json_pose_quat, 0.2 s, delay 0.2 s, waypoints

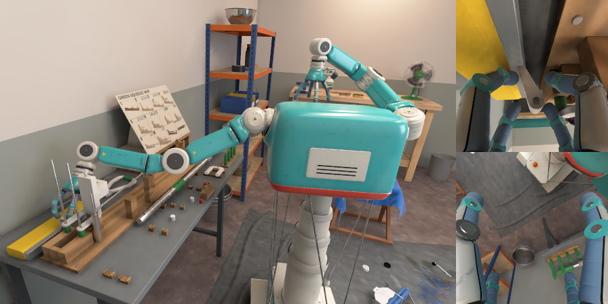R 290 23 385, 0 0 -100, 0 100 0, 126, tips 0 -73 123, 72 0 123, 0 72 123, -72 0 123. L -267 846 61, -60 9 -79, 41 -82 -41, 44, tips 0 28 123, 29 0 123, 0 -29 124, -29 0 123. Base. Camera -920 296 584, 93 7 -37, 9 -99 4
{"right": {"position": [0.290, 0.023, 0.385], "rotation": [0.001, 0.000, -1.000, 0.000], "gripper": 0.126, "thumb": [0.000, -0.073, 0.123], "index": [0.072, 0.000, 0.123], "middle": [0.000, 0.072, 0.123], "ring": [-0.072, 0.000, 0.123]}, "left": {"position": [-0.267, 0.846, 0.061], "rotation": [0.137, -0.907, -0.270, 0.293], "gripper": 0.044, "thumb": [0.000, 0.028, 0.123], "index": [0.029, 0.000, 0.123], "middle": [0.000, -0.029, 0.124], "ring": [-0.029, 0.000, 0.123]}, "base": [0.000, 0.000, 0.000]}

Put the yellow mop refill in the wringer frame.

{"right": {"position": [0.290, 0.023, 0.384]}, "left": {"position": [-0.271, 0.847, 0.057], "rotation": [0.138, -0.907, -0.269, 0.292], "thumb": [0.000, 0.029, 0.123], "middle": [0.000, -0.029, 0.123]}}
